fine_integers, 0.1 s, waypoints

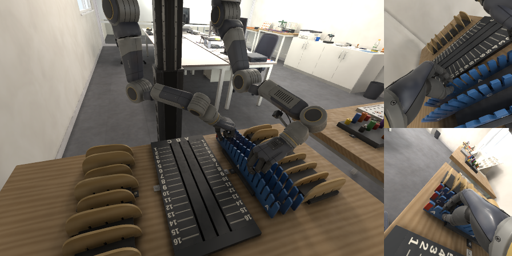R 349 148 37, 0 14 -99, 1 99 14, 3, tips 15 37 126, 25 55 127, 6 55 126, -10 40 66, -21 39 59. L 573 146 72, 1 -14 -99, 1 99 -14, 4, tips 15 -37 125, 24 -56 126, 7 -56 125, -10 -40 66, -22 -39 60. Base. Camera 877 -217 517, -76 30 -58, 33 94 6
34949,14758,3716,110,31319,2182,287,1483,3723,12561,2458,5504,12654,606,5517,12645,-975,4010,6570,-2135,3904,5939,57307,14567,7167,160,31206,-2152,374,1521,-3715,12462,2358,-5576,12579,688,-5602,12533,-974,-3981,6635,-2157,-3889,5977,0,0,0

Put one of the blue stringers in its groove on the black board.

34989,14734,3594,83,31325,2224,0,1535,4157,12317,2400,5301,12529,595,5271,12560,-983,4022,6545,-2094,3914,5879,57369,14555,7096,161,31211,-2147,0,1525,-4051,12416,2330,-5408,12532,630,-5317,12493,-982,-4034,6661,-2085,-3906,5961,33,5,3
